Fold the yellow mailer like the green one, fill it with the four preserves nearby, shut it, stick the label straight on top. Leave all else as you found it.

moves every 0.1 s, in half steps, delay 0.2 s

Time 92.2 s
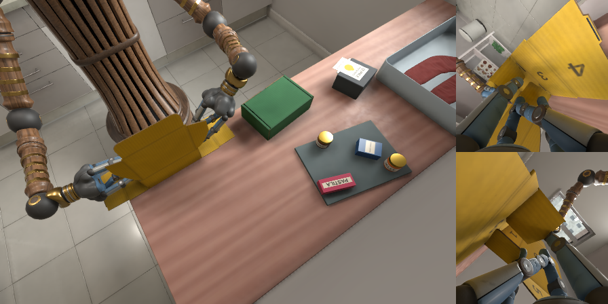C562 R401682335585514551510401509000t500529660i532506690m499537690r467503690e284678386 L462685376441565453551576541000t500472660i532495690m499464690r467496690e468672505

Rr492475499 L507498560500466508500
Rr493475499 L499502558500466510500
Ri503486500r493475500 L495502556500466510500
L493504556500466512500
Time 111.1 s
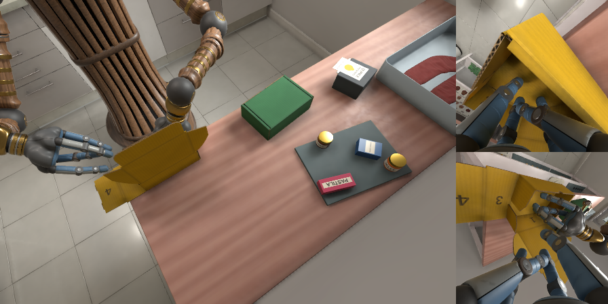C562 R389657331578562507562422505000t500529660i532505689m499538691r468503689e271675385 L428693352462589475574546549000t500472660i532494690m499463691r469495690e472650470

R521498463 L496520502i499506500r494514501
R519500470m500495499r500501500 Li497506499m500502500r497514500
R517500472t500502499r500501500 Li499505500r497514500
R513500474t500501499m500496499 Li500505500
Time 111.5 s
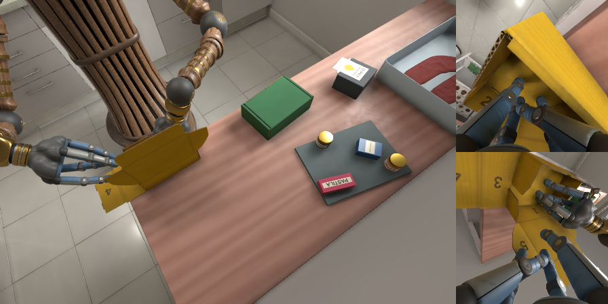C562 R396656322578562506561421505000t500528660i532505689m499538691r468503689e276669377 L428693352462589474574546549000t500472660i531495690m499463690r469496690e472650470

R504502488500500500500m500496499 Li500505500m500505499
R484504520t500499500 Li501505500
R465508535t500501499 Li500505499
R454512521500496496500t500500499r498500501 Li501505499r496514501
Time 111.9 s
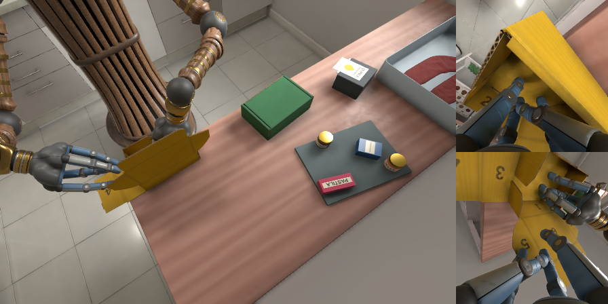C562 R396657320578562507561421505000t500528660i532505689m499536690r470504689e276668376 L428693351462589474574546549000t500472660i531495690m499463691r469496689e472650470

R446520499500492494500e472514521 Li502505499
R438532484502490496500m500497499 Lr496515501
R429542476502488496500t500502498 Li505503499
R425548472502488494500 Lt500499499i505503499r495515500
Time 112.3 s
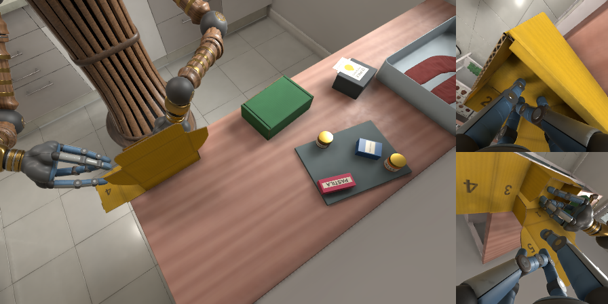C562 R384662321580559510559419508000t500527660i532505689m499535690r467504690e270673383 L428693352462589474574546549000t500472660i528496689m499463690r469496690e472650470

R423552472502490494500m500499500 Li504503500
R425558476500490494500 Li508503501m500503499r494515501
R434562482500488494500t500496503e480502512 Li510502502r495515501
R442562485502488492500m500499500 Li502502501r494515501
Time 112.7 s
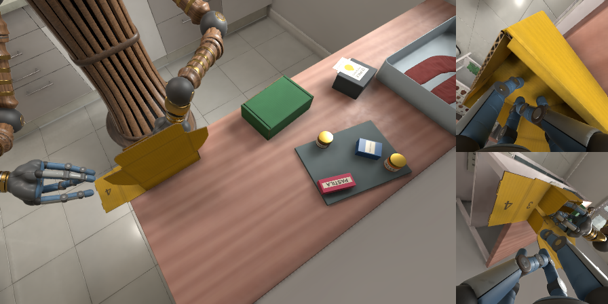C562 R367674315582554517553416512000t500528659i532505689m499536690r467504690e265676388 L428693351463589474575545549000t500472660i532496687m499464690r470496689e472650470

R446564489504490490500t500497503m500498500 Lm500501500
R454572493504488488500t500504497m501498500 Li500502501
R462578495504488488500t500507495m501496499 Li508502503
R476582497506490488500t500506496 Li507501503r493515500
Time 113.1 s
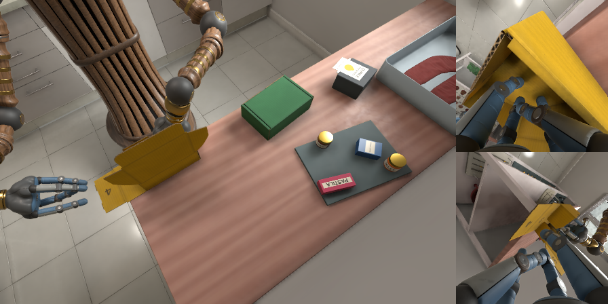C562 R355688312585546526544411514000t500525662i532505689m499536690r467504690e263677391 L428693352463589474575545549000t500472660i532496688m499463690r469496689e472650471

R490582500506494488500t500505496m500496499 Li505501502
R500584502504496488500t500502498e514502496 Li503501502
R504572504502500492500m500497500e512502496 Li502501501r496515500
R504536502t500500499m500497499
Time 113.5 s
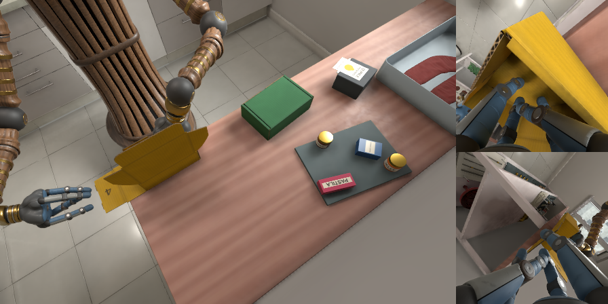C562 R352707312587535533533406513000t500528660i532505689m499536690r467504690e266678390 L428693352462589475575545549000t500472660i531494689m499463691r468496689e472650470

Rt500501498 Lm500503499r495515501
Rt500501498 Lr494515501
R500498502t500501499m500499500 Li502503501r497515501
R500498502500500500500m500499500 Lm500501500r495515501
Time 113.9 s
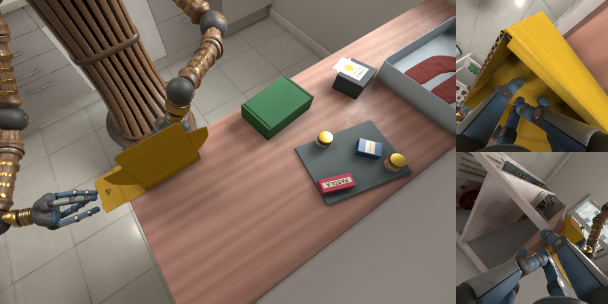C562 R352712312588534533532406512000t500527660i532505689m499535690r467504690e267679391 L428693352462589474575545549000t500472660i531494689m499464690r468496689e472650470

R502500502 Lm500501500
R512508508 L498520502506498502500i503503501r496515501
R524518515t500502499m500497500 L498520502510500504500t500499499
R535512523 L498520502512500504500t500498499i504503501r496515501
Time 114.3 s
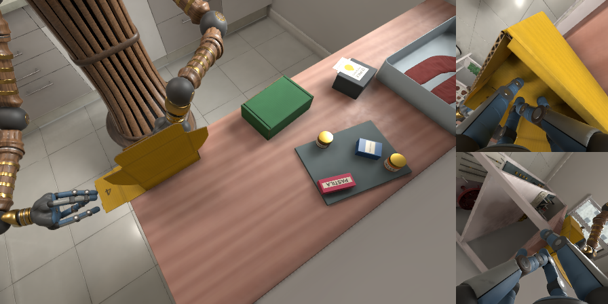C562 R353713313588534533532406512000t500527661i532505689m499536690r467504690e268679391 L428693351462589474574546549000t500472660i531495690m499463690r469497689e472650470

R541496527t500501499m500496499 L498520504512500504500i502502500r494515502
R530476519500500502500t500503497m500496499 L496522504512502506500i500500499
R514462510498500504500 L496522504514502506500i498498499r491516502
R504448504498500504500t500501499 L496524504516502506500
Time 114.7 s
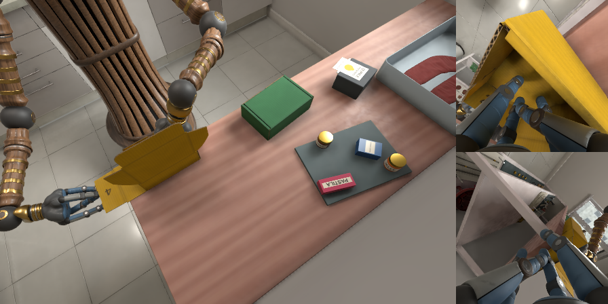C562 R361712317588535533532406512000t500527661i532505689m499536690r467504690e270682395 L428692351459589478573546551000t500471660i533497690m499463690r471496689e472649468

R502436504498500504500t500501499e486492492 L496524504516502506500
R506432506498500508500 L496524504514500506500
R514436510496500510500t500501499 L494526502514500506500i500499500r489517501
R522440513496498510500 L496526504514502506500
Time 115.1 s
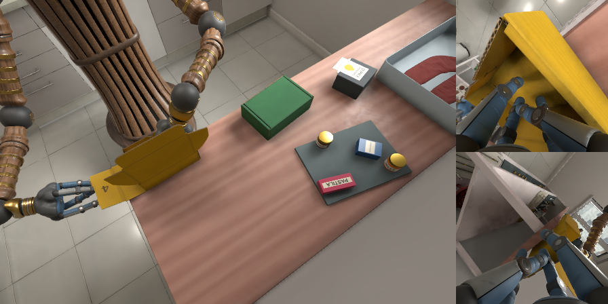C562 R361699318586540532537408514000t500527661i532505689m499536690r467504690e268681394 L428692351457588482572546552000t500471660i532495689m499463690r471495689e471647465

R526444515496498508500t500500499 Lr487518502
R530448519496498508500
R535450523496496510500t500504496 Lr483518502
R526466517t500504497
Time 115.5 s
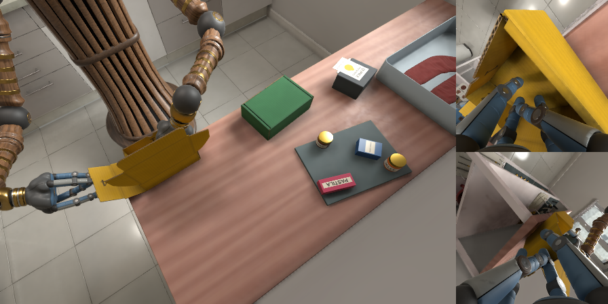C562 R366687321583547531544412517000t500526661i532505689m499534690r467504690e268680392 L428692351455588484571546553000t500471660i532495689m499463690r476495688e471646464

Rm501498499 Lr482518502
Rt500502498m501497499 Lr480519502
R500500500500500500500t500500499 L494524504r479519502
Rm501497499 Lr478519502
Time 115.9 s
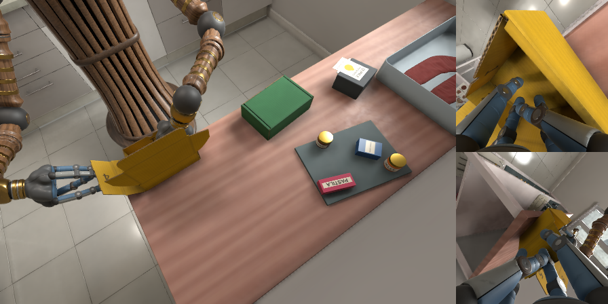C562 R370683324581550532546413519000t500527661i532505689m499534690r467504690e268679390 L428692351455588485571546553000t500471660i532495689m499463690r476495688e471646464

Rt500499500m501497499 Lr477519502
Rt500501499m501496499 Lr476519502
Rm501496499 Lr475519501
Rm501496499 Lr474519501
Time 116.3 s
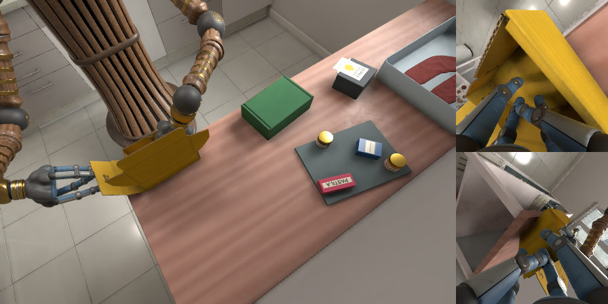C562 R370683323581550532546413519000t500526661i532505689m499532689r467504690e268679390 L428692351455588485571546553000t500471660i532495689m499463690r476496688e471646464

hold
Rm501496499 Lr474519502
R510490508498498504500t500501499m500498499 Lr468519503
R528472517496496508500m500500499e500484480 Lr476519504
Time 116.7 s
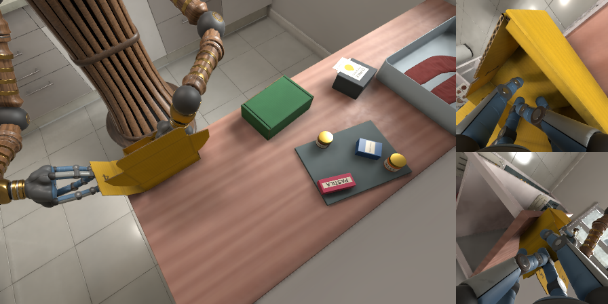C562 R369683323581550532546413518000t500526661i532505689m499532689r467504690e268679390 L428692351455588485571546553000t500471660i532495689m499463690r471496686e471647464

R543464525494494512500 Lr478519504
R549468525494494516500m500502500
R553472523492492516500 Lr478519505
R555476521490488518500m500502501
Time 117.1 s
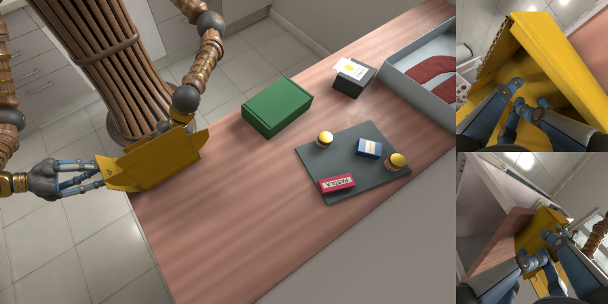C562 R377677328575558533553419523000t500526661i532505689m499532688r467504690e270674384 L428692351455588484571546553000t500471660i532495689m499463690r469497686e471647464

R556480515490486520500 L498522504506502498500
R556486505489486522500m500501501 L496522506498500494500r477519505
R548492499487488524500t500501499m500498501 L496520508492500492500r470519505e504512518
R540500499485490524500m500497500 L496518508490500490500r470519505e506512520
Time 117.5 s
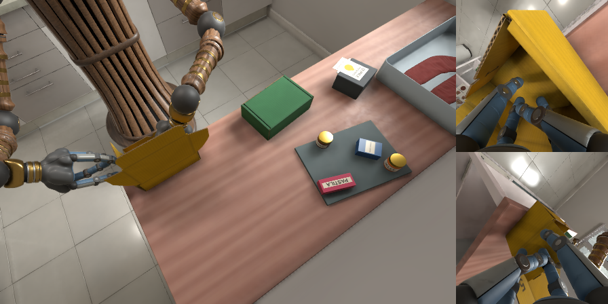C562 R389673331561571535562430535000t500526661i532505689m499533689r467504690e277664372 L428692351458589482573545552000t500471660i532495689m499463690r471497686e471648466

R528510501487494522500m500498500 L498518506494500492500r472518505
R516522500488498518500m499499500e516476482
R510530500492500512500m499498500e508488492 L504516500504500500500r475516504
R506534500494502510500t500501499 Lr477515503
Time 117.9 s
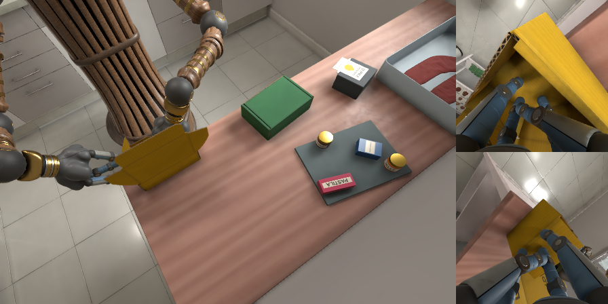C562 R394675330546583530570445545000t500526661i532505689m500533690r467504690e283655365 L427692352462589475575545548000t500471660i532495689m499463690r469499689e473649470

R504528502m499496500 Lr478515502
R502516500m499494499 Lr477514502
R500508502498500502500i500501500m498494499
Rm498496499 Lr480513502
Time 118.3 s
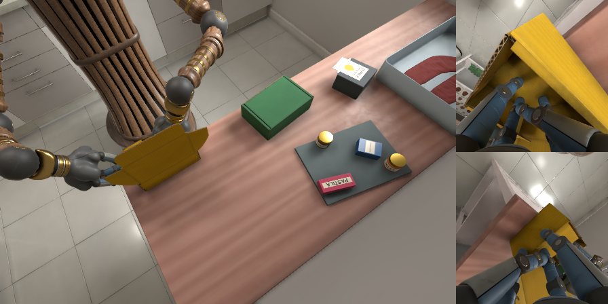C562 R395679330543586528572449546000t500526661i532505689m500537691r467504690e284655365 L427692352463589474575545547000t500471660i532495689m499463690r466499690e473649470

Rm498496499 Lr480513502
Rm498495499 L500504500504500504500r479512502
Rm498492498 L498478502502500508500r478512502
Rm497491498 L500446502498498514500r481509501
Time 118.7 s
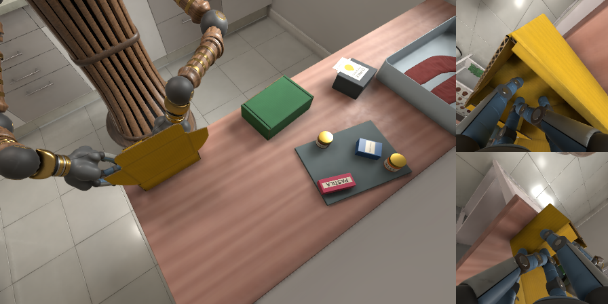C562 R395679330543586527572449547000t500526661i532505689m500537691r467504690e284655364 L427692352462589474575546547000t500471660i532495689m499463690r462501691e473650471

R498504502t500502498m497488497 L498418504494498518500r503495500
Rm496488497 L496406506493500524500r515489499e510486502
Rm496488497 L494404504493500530500r516488498e508488502
Rm496487497 L480418492495500532500
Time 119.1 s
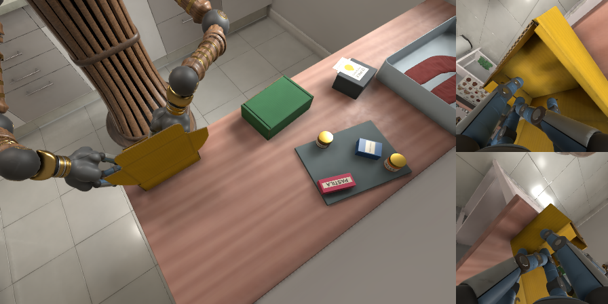C562 R395679330543586527572449547000t500526661i532504689m500536691r467503690e283655364 L426676352451582471568557546000t500471660i532494689m499463690r453504692e475648472

Ri500502500m496486496r500501500 L449444477495498532500
R498508502504502494500i500503500 L437482470497498524500r498499500
R494510500512502482500m495486496r499501500 L449520475500500512500r498499500
R492512498517502472500i501504501m496485496 L470544487502500502500r496500501
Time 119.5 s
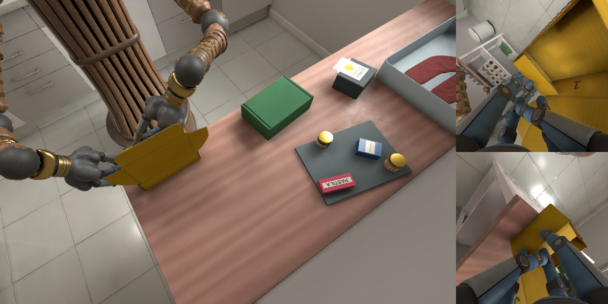C562 R395680330544585528572448546000t500526661i531503689m500535690r467503690e283656365 L417663348435569467554572544000t500471660i532494689m499463690r471497690e471650469

R492510496519502470500 L490558498504500496500r495500501e490510496
R494510498519500470500m497485496r501501499 L502564504504502492500
R496510500519500470500i497503499 L506564506504502492500r498500500
R494508500519502468500t500501499i495502498m500499499r501500500 L498562502506500492500r497502500
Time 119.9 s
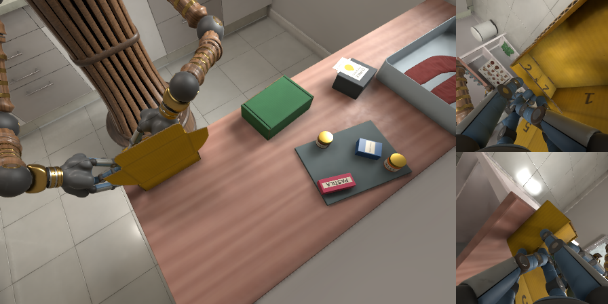C562 R394681329561569539558427537000t500525661i532506690m498531689r467504690e281664372 L414675346436571470555569546000t500471660i532494689m499463690r470495690e469653468

R494508498519502468500m501502499 L492556498506500492500r497503500
R496506498513502476500i504500501m501503499 L484546494504500494500
Rt500501499i505499501m501503500 L478536489502500494500r497503501
R502500504502500498500i505499501m500506501 L474528487m500503500r499500500
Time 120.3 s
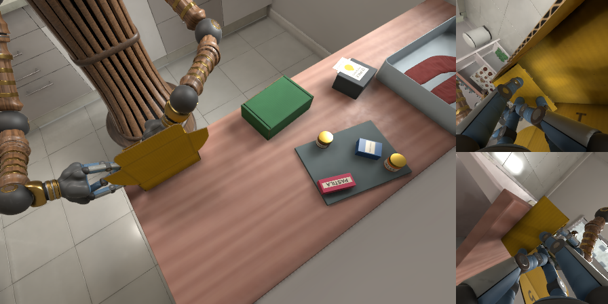C562 R394682329574548547540412526000t500526660i527507688m499533689r468504690e281671378 L413687345439575472559565548000t500471660i532494689m499462690r468497689e466655467

R506500508t500501499i504499501m500500501 L472514489502502496500m500503500r501499500e491488474
R510500512i506501501m500498500 L470506489t500498498
R516502514t500502499i507503501m500495499 L468496487t500498497m500499500
R518510516t500500501i508505502m500499500r498505500 L470498489t500498497m499496501
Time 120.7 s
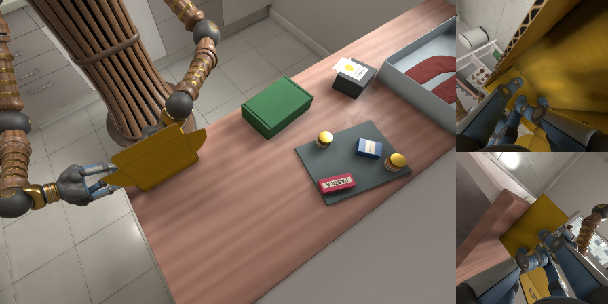C562 R393681328575546547539411525000t500527660i528501689m499536690r469500690e281671379 L410690343441576473560564548000t500474662i532494689m499472688r467497690e465654464

R518522518t500501499i508506502m500499500r498506500e506502502 L476504493t500501499m500495501
R516530518t500501499i508507502m500498500 L482510498t500495494
R516530516i509507501m500498500r497504500 L486512500t500497496m500494502
R516524516t500502499i509507501 L490510500t500497495m500493503
